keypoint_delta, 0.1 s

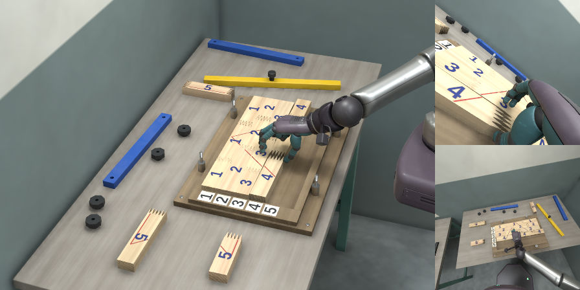R 132 1102 1483, -32 94 11, -89 -34 32, 52, tips 16 13 124, 24 80 125, 6 80 125, -10 40 66, -21 39 60. Base. Camera 1148, -1 59 81, 100 2 0

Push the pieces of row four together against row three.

R503500502496498502504501500t501503499i500500500m500500500r500500499l500500500 B500500500
